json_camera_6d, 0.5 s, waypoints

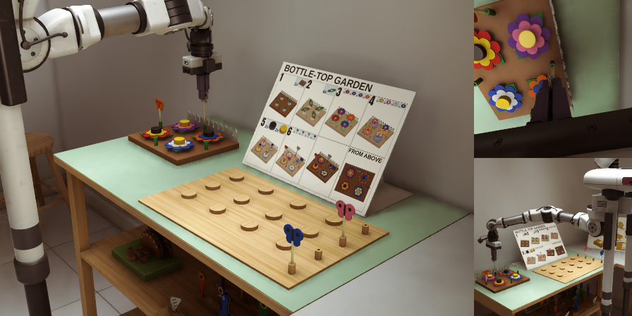R -100 -190 1740, 2 92 38, 78 -25 57, 3. Base. Camera 601, 0 -93 -37
{"arm": {"position": [-0.100, -0.190, 1.740], "rotation": [-0.628, -0.284, 0.725, 0.778, -0.252, 0.575], "gripper": 0.003}, "base": [0.000, 0.000, 0.000]}

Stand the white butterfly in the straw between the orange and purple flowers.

{"arm": {"position": [-0.100, -0.180, 1.740], "rotation": [-0.621, -0.286, 0.730, 0.784, -0.250, 0.569], "gripper": 0.000}, "base": [0.000, 0.000, 0.000]}
